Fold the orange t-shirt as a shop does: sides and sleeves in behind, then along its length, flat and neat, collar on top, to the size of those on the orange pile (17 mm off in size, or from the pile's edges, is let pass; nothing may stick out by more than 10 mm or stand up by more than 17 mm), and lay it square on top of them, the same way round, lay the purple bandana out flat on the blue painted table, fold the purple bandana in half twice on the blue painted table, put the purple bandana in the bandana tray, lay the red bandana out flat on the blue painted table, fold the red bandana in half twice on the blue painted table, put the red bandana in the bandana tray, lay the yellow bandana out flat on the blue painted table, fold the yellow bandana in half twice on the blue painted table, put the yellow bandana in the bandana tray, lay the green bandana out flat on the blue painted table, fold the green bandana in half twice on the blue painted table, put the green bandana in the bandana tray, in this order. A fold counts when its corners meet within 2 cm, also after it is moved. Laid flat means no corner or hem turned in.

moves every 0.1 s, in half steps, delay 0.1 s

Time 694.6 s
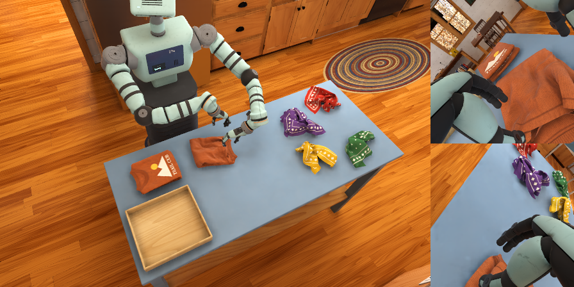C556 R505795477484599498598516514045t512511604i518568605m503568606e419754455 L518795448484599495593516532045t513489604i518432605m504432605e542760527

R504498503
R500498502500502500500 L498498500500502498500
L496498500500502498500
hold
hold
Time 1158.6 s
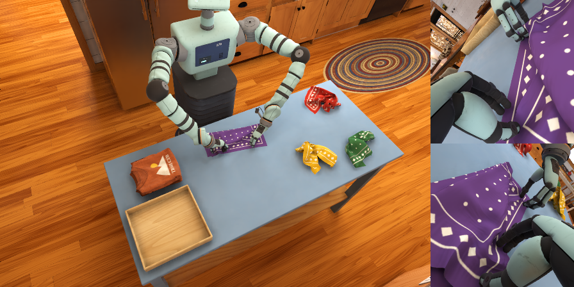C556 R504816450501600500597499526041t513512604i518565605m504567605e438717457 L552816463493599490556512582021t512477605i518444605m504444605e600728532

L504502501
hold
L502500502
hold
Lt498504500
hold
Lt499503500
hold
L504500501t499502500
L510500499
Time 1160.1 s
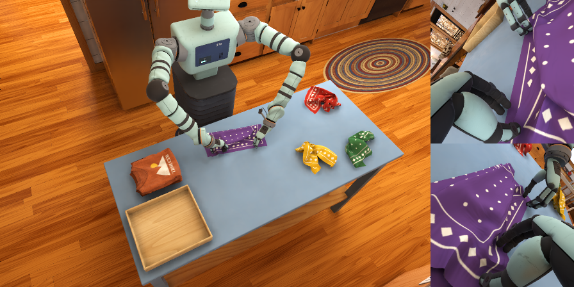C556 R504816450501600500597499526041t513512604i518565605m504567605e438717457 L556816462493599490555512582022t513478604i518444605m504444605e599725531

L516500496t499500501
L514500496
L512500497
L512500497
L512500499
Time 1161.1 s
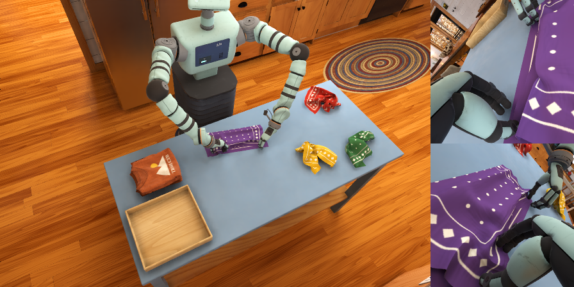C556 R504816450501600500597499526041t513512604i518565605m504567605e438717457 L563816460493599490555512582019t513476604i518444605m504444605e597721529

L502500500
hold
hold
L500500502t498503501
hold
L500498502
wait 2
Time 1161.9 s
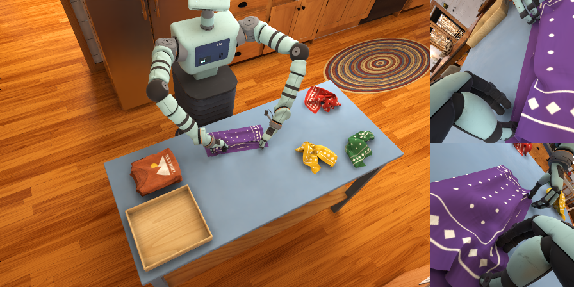C556 R504816450501600500597499526041t513512604i518565605m504567605e438717457 L563816460493599490555512582020t512477605i518444605m504444605e596721528

hold
hold
R498504502500502500500
R496504500500506500500t500499500i500501500 Lt499502500
R494502499500510500500t500498500i500503500m500502501
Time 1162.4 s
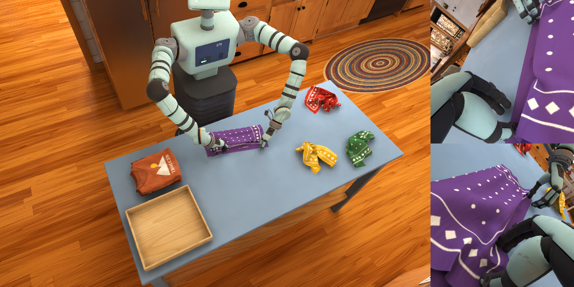C556 R504816450500600500597500525041t513512604i518565605m504567605e438716457 L563816460493599490555512582021t512477605i518444605m504444605e597721528

R492502501502510500500t500495500i500505500m500504501
R492502501t500496500m500503500
R492502501500502500500t501493500i500505500m499506500
R494502501500502500500i500502500m499504500 Lt500502500
R494502501500502500500t501490500i500504500m499507500
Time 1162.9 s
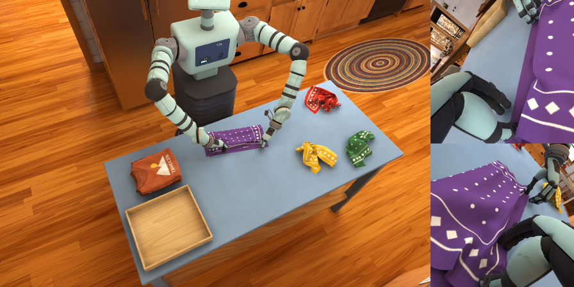C556 R503816449500600501598499520049t512509604i518571605m504571605e436716457 L563816460493599490555512582021t512477605i518444605m504444605e597721528

R494502501500502500500t501491500m500506500
R494502501t501491500m500506501
hold
hold
hold
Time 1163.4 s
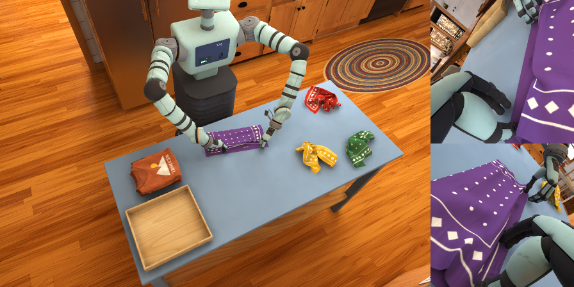C556 R502816449501600501598499518061t513501605i518574605m503576605e435716457 L563816460493599490555512582021t512478604i518444605m504444605e597721528

Rt500503500i500498500m500499500 Lt500501501
Rt500510500i500494500m500497500
Rt500516500i500490500m500495500
Rt500516500i500491500m500494500
Rt500511500m500494500 Lt500501500
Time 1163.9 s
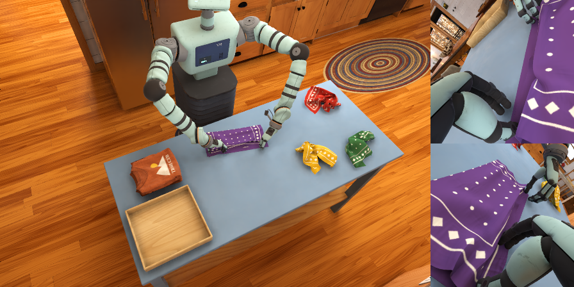C556 R502816449501600501598499518050t513508605i518567605m503574605e435716457 L563816460493599490555512582021t512477605i518444605m504444605e597721528

Ri500497500m500494500
Rt500503500m500495500
Rm500495500
Ri500499500 Lt501501500
Rt500502500
Ri500499500
Rt500501500m500498500
hold
R498502502
R498500502
hold
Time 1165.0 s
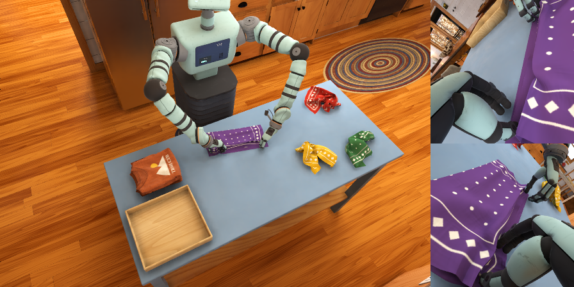C556 R502816449500600501598500518039t513513605i518563605m503566605e436716457 L563816460493599490556512582020t513477604i518444605m504444605e597721528

Rm500498500
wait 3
R498498502
hold
R498500502
hold
hold
R500500500
hold
hold
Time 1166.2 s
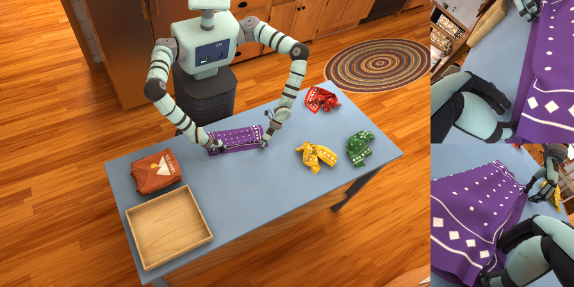C556 R502816449500600501598499518038t513513605i518562605m503565605e435716457 L563816460493599490556512582020t513477604i518444605m504444605e597721528

R498494502 L500494502t499500500
R498486502 L500488502
R500478502i500501500 L498478502
R500472502 L498472502
R498470502 L500470504
R498472502t500498500i500503500m500503500 L499472504t501503500i500497500m500497500
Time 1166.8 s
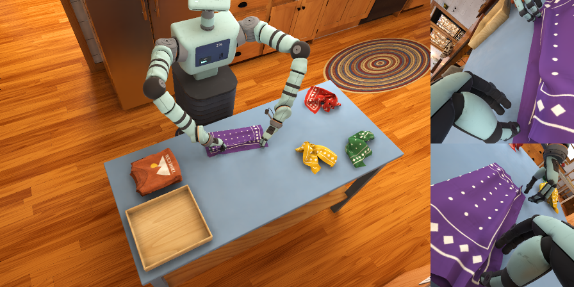C556 R502813449500600501598499518037t513514605i518563605m503564605e435712458 L563813460493599490556512582020t512477604i518444605m504444605e596717529

R500480502500502500500t500493500i500509500m500508500 L498476502500498500500t501509500i500491500m500492500
R500486502500504500500t500492500i500509500m500509500 L499482504500494500500t501514500i500486500m500486500
R499488504500508500500i500507500 L497484508502490500500t500515500i500485500m500486500
R499486504500510500500 L495484511502484500500i500490500m500490500
R497486504500514500500 L494484515504476500500
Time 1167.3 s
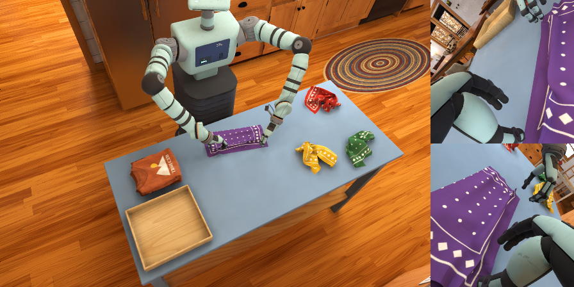C556 R502808449501600501599499515052t513507605i518572605m503572605e434708459 L563807460494599490552511585044t513489605i518432606m504432605e598713531

R497488506500520500500 L496486519504472500500
R495488507500522500500 L494486519504470500500
R495488507500526500500 L494486519506468499500
R495490505498528500500 L494486517506466499500
R495490505498530500500 L494486517504464500500
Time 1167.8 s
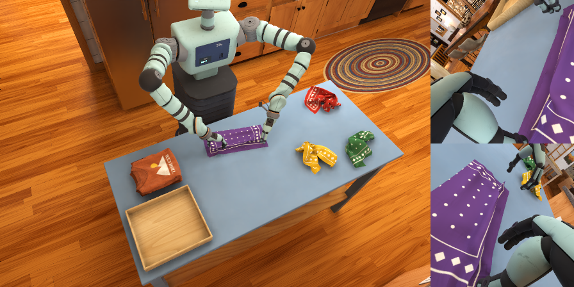C556 R501805450501600501600499499054t513506605i518573605m503573605e432705460 L562803464496600493530508595055t513494605i518427606m504427605e606721540

R495490507500532500500 L494488519504466500500
R495490509500534500500 L496488519504468500500
R495490509500536500500 L496490517506470499500
R493490509500536500500 L496490515506472497500
R493490507500536500500 L496492513504478498500
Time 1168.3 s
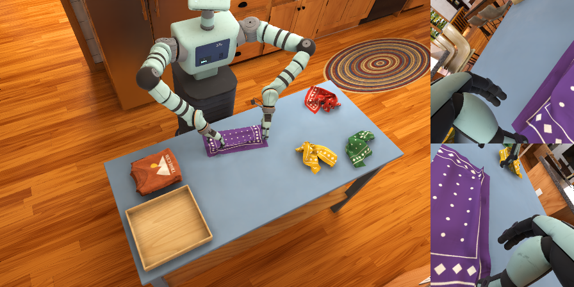C556 R499803452501600500593499464054t513506605i518573605m503573605e430703460 L561800469498600497496502600055t513494605i518427606m504427605e607723542

R495490507500538500500 L495494511502482500500
R495492509500538500500 L497494506502490500500
R495492509500536500500 L499496504502496500500
R493494509498536502500 L500498502500498500500
R493494509498534502500
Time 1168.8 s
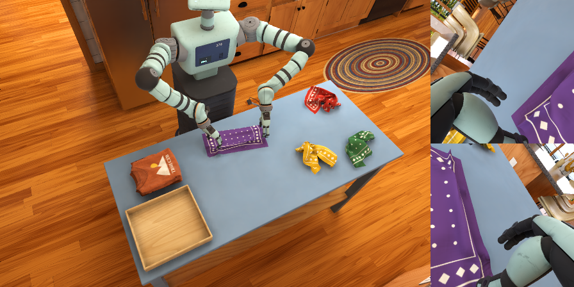C556 R498801453501600500575500434054t513506605i518573605m503573605e429704460 L561799471500600500482500598055t513494605i518427606m504427605e606723540

R495492509500532500500
R495492507500532500500
R495494507500530500500 L498496502
R497494506500528500500
R497494506500524500500
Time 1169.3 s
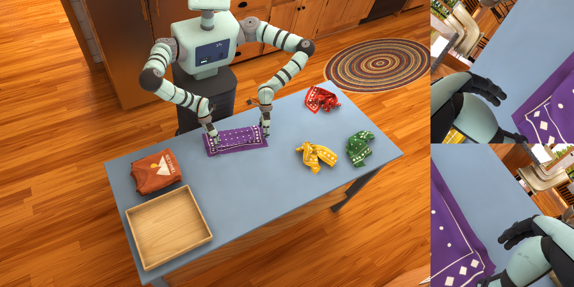C556 R496800455500600500551500414054t513506605i518573605m503573605e433704460 L561799471499600500481500598055t513494605i518427606m504427605e606723540

R497496506498520500500e512510497
R497496504498518500500e503514496
R497496504500514500500e500514496 L498498502
R497498504500508500500
R498496502500506500500
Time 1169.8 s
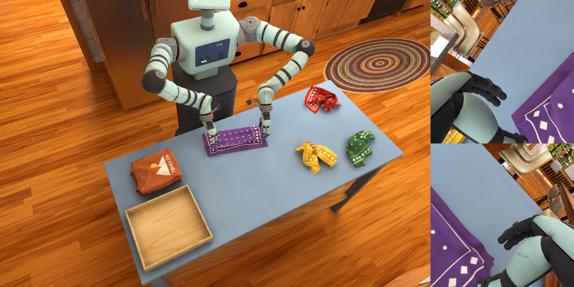C556 R496799456500600500533500406054t513506605i518573605m503573605e435707459 L561799471499600500481500598055t513494605i518427606m504427605e606723540

hold
hold
R500500500t500501500i500498500m500498500 L500502502t500498500i500502500m500501500
R500506498500502500500t500502500m500499500 L500506502500498500500t500495500
R498512498500504500500t500510500i500494500m500496500 L502512502t500498500i500501500
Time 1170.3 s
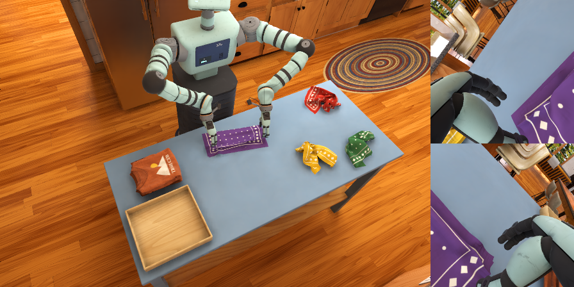C556 R496799456500600500530500405054t513506605i518573605m503573605e435707459 L561800471499600500481500598054t513494605i518427606m504427605e606723540

R498518496498506500500t500500499i500499500m500499500 L504516501500498498500t500496500i500501500m500501500
R498522496498506500500t500507500i500495500m500496500 L504520501500498498500t500501500
R498522496500506500500t500496500i500502500m500501500 L504522501500498500500
R498520498m500501500 L502522502500498500500
R500518498500502500500e500528496 L500518502e495512493
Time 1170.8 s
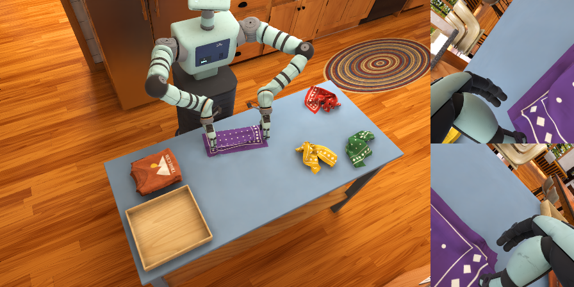C556 R495805454500600500526500403045t513511605i518568606m503569605e437712458 L562805471500600500479500598050t513491605i518429606m504428605e606727539

R498518500e493532495 L500516502e495510493
R498516502e494530497 L500516502e497512494
R498514502 L498516502
R500514502 L498516502
R500516502 L500514502
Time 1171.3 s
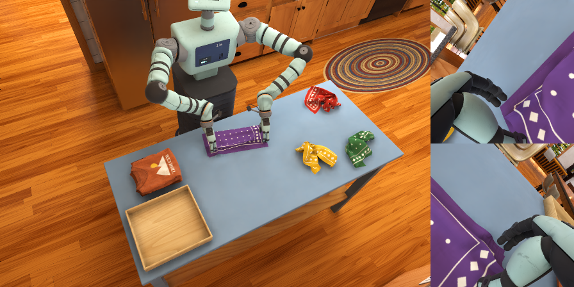C556 R495811454500600500525500403051t513508605i518571605m503571605e436718457 L562811471500600500479500598051t513492605i518429606m504429605e605730538

R500516502 L500514502
R498512502 L498512502
R498508502 L498510500
R498506502 L498506500
R500504502 L498502502
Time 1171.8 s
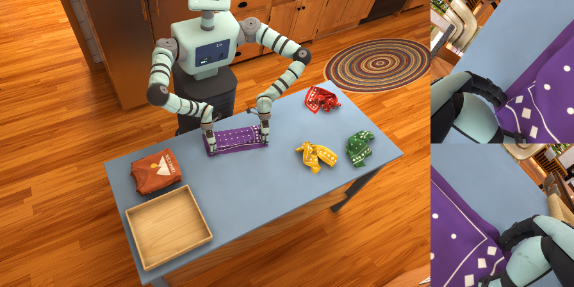C556 R495815454500600500525500403051t513508605i518571605m503571605e437722456 L562815471500600500479500598051t513492605i518429606m504429605e605734538

hold
L500498502
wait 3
R498498500 L498498502
L498500502
R498498502
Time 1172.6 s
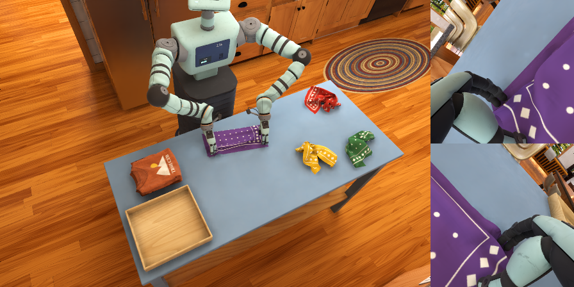C556 R495816454500600500525500403051t513508605i518571605m503571605e437723456 L562816471500600500479500598051t513492605i518429606m504429605e605735538

R500500502
R500500502
hold
L500500502t500501500
hold
Rt500500499i500501500 Li500499500
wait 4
R498500502500502500500t500498500i500503499m501502500 L500500504500498500500t500504500i500497500m500497501
R497500506500506500500i500504499m501503500 L501500506500494500500t500505500
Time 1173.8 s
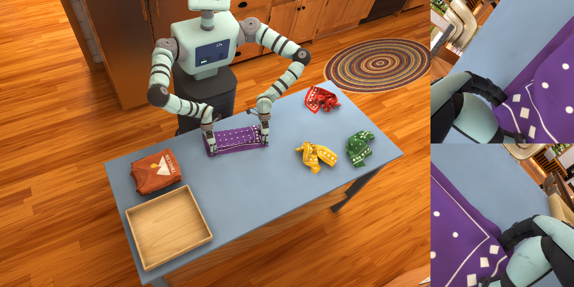C556 R495816454500600499525499403051t513507604i518571605m503571605e438723456 L562816471500600500479500598051t513492605i518429605m504428605e605735538

R497500508500506500500t500496500i500506499m500505500 L499500506t500507499i500494499m499495500
R497500506i500503500m500504500 L499500506t500506499i500496499m499495500
R497498506t500495501i500503501m500505501 L499500508t500507500i500496500m499493500
R497500506500500500500t500495501m500505501 Lt500503500m499494500
R497500506t500495500i500502500m499505500 L499498506t500503500i500497500m500492500
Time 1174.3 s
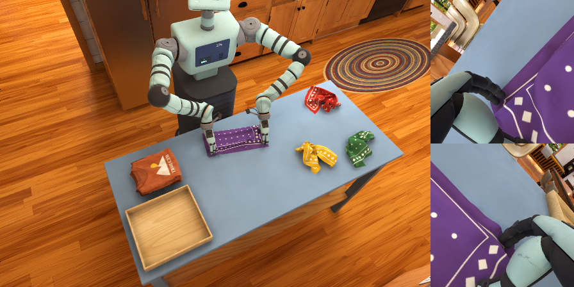C556 R495816455500600499522499402060t513504604i518577605m504577605e438724456 L562816472500600499476501597064t512500604i518423605m503423605e605735538

R497500506i500502500m499505500 L499498506i500498500m500493500
Rt500495500i500504500m499506500 L499500506t500503500i500496500m500492500
R499498504t500495500m499506500 L499500506
R497500506t501493500i500504500m499507500 L499498506t500504500i500496500m500494500
R497500506 L499498506t500504500i500497500m500495500
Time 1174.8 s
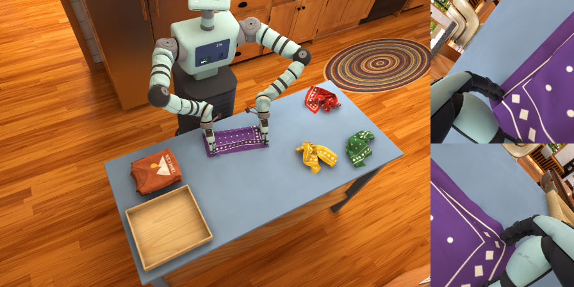C556 R495816457500600499522499402073t512497605i518581605m503583605e438724456 L562816473500600499476501597075t512504604i518418605m503414605e605735539

Rt501496499 L499498504
Rm500502500 L498498502m500499500
R498498502t500503501i500497501m501500500
Rt500509502i500494501m501497500 Lt501500500m500501500
Rt500511502i500493501m500496500 Lm500502500
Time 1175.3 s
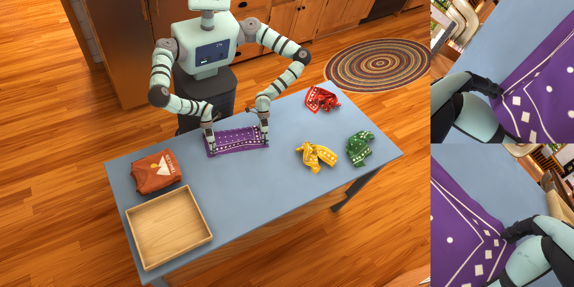C556 R494816457500600499522499402080t513493604i518583605m503587605e438724456 L562816474500600499476501597081t512507604i518415605m503410605e606735539

R500500502t500510502m500496501 L498500502m500503500
Rt500507501 Lt501499500m500503500
Rt500503500i500499500m500499500 Lm500504500
Rt500501500i500501500
Rt500498500i500502500 Lm501504501
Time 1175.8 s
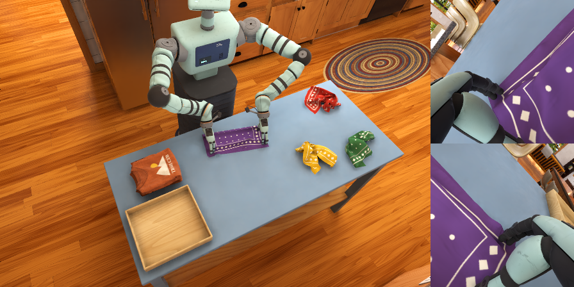C556 R494816457500600499522499402067t513500606i518577606m503583606e438724456 L562816474500600499476501597081t513507604i518415605m503413605e606736539

hold
Rt500498499i500502499 Lt500499500
Rm500501500 Lm500503501
Lm500503501
hold
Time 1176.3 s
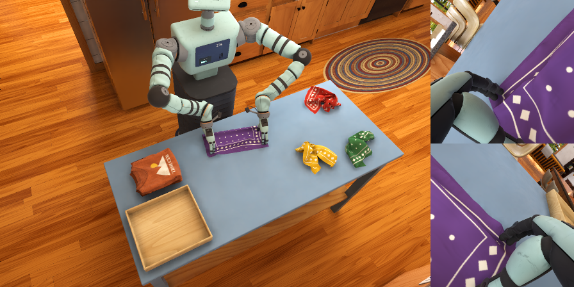C556 R494816457500600499522499402070t512499605i518579606m503583605e438724456 L562816474500600499476501597080t513507604i518415605m504414605e606736539

Rm500499500
Ri500499500 Lm500503500
R498498502 Lm500504500
R498494502 L498494502
R498488502 L498488502
R498478502 L500478502m500501500
R498472502t500497500i500505500m500501500 L500472502m500498500
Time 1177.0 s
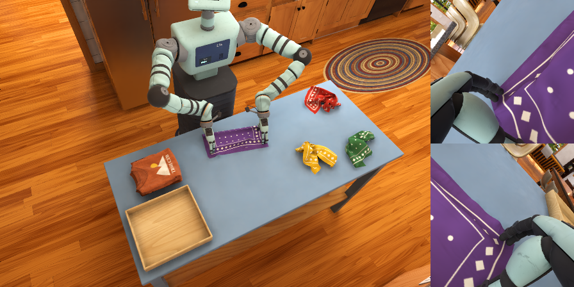C556 R494815457500600499522499402070t512498605i518579605m503582605e438724456 L562815474500600500476501597077t513506604i518415605m504418605e606735540

R498470502 L498470502m500497500
R500470502t500497500i500505500m500502500 L498468502
R502466504500496500500t500498500m500502500 L498466500500504500500
R503464510500490500500i500501500m500502500 L496464499500508500500
R504462516500482500500e491468505 L492460497500514500500
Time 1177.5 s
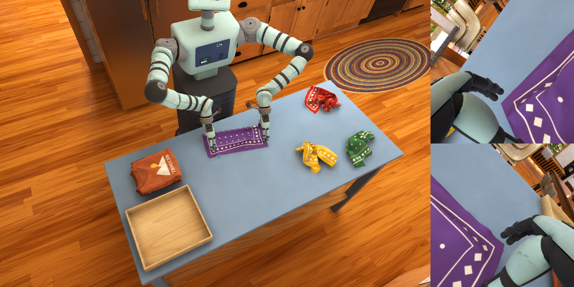C556 R495807458500600499524499403078t512494605i518585605m503584605e436718457 L562807474500600499478500598079t513506604i518415605m503415605e607730541

R504460518500478500500 L489458495500520500500
R507458521500474500500 L489456493500524500500
R509458523500472500500 L489458493500526500500
R509462521500474500500 L491462493500526500500
R506468517502478500500 L491468493500522500500e496470499
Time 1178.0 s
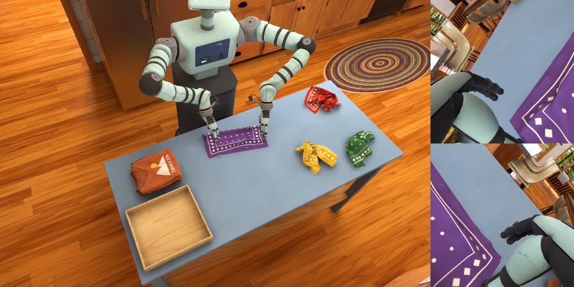C556 R497796463500600499546499411078t512494605i518585605m503585605e431709459 L559796472500600499499501600079t513506604i518415605m503415605e608721542

R504476514502482500500 L491476495500516500500
R501484510500488500500 L494484499500510500500
R501492506 L498490500
hold
hold
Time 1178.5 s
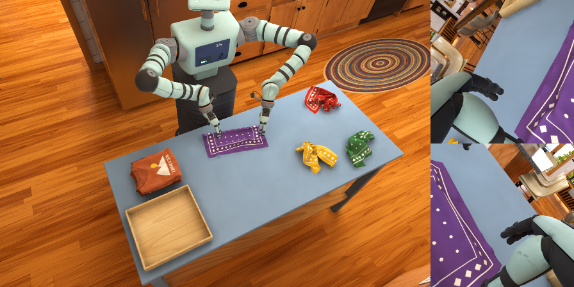C556 R498792465500600499556499417078t512494605i518585605m503585605e428706460 L558792471500600499510501599079t513506604i518415605m503415605e607716543

hold
R500498504500498500500t501496499i500503499m500503500 L498498500500502500500t500502500i500498500m500498500
R501498506500494500500m500504500 L498498500500506500500t500503500i500497500m500496500
R503498508500492500500m500503500 L496498499500508500500
R507498511500488500500 L495498495500512500500m500498500
R510498513500484500500 L493498493500516500500
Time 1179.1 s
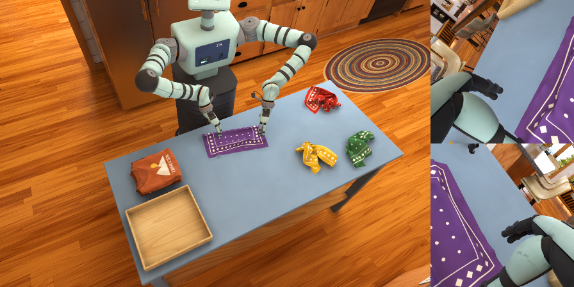C556 R498792466500600500559499419081t513491604i518588604m503588605e428706460 L557792470500600500514500599081t513509604i518413605m503412605e607716542

R510500515500482500500 L493500491500518500500
R512500517500480500500 L493500489500522500500
R515500520500478500500e510500499 L491500489500524500500
R515500520500474500500e510500501 L489500489500526500500
R517502520500472500500e508502499 L488502487500526500500
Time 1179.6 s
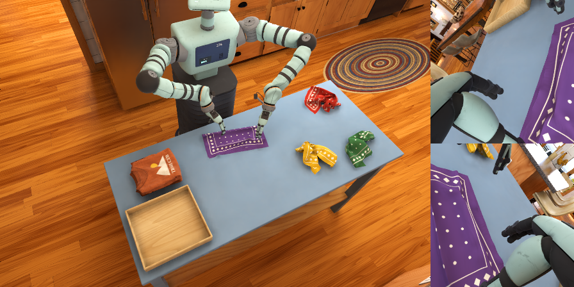C556 R502793470500600499572500431081t513490603i518588604m503588605e430706460 L556792467500600500532500595081t513509604i518414605m503411605e605715540

R517502520502472500500e508500499 L488502485500528500500
R517500520502474500500 L488500487500528500500
R517502522500474500500 L486502488500528500500
R517504522500472500500 L484504488500528500500
R518502518500472500500 L485502490500528500500
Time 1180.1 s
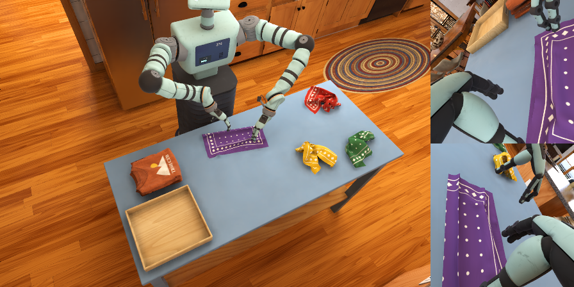C556 R507794475500600500588500452081t513490603i518588604m503588605e432706459 L552794463500600501556499583081t513509604i518414605m503411605e602715535

R518502516502474500500 L485502492500528500500
R518502514502476500500 L485502492498526500500
R516502512500478500500 L485502492498524500500
R516502512500480498500 L481504494500522500500
R515504510500480498500 L479506497500520500500
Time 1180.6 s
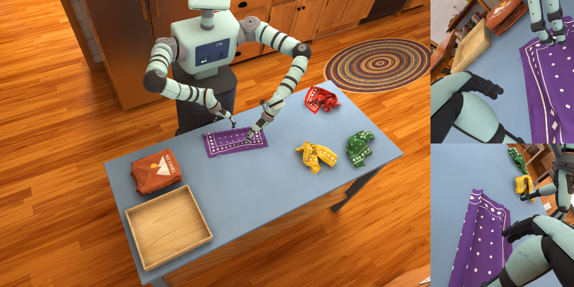C556 R511795479499600500596501473081t513490603i518588604m503588605e436706459 L549795460500600500573500568081t513509604i518414605m503411605e601725533

R517508508500478500500 L475510497500522500500
R519512508500478500500 L473510497498524500500
R519514510500478500500 L471512498498524500500
R519514510500478498500 L468514500500522500500
R519514508500478498500 L468514500500522500500
